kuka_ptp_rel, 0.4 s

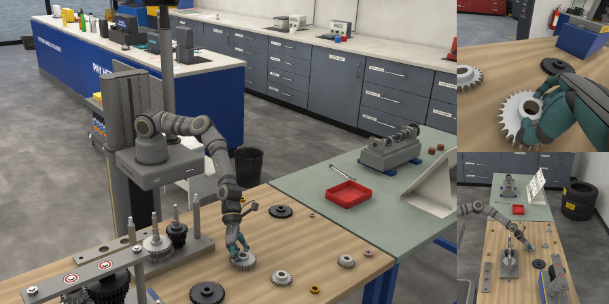R joints -30 80 -52 62 36 18 77, 718 -19 841, 48 21 -85, 40 -92 0, 19, tips 13 17 91, 15 59 92, 5 37 54. Torso joints 575. Base. Camera 1614 -728 1733, -74 53 -41, 59 81 0

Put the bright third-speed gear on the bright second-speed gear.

PTP_REL {A1 -0.03, A2 -0.58, A3 0.05, A4 0.33, A5 -0.11, A6 0.12, A7 -0.31}
GRIP(4.3)
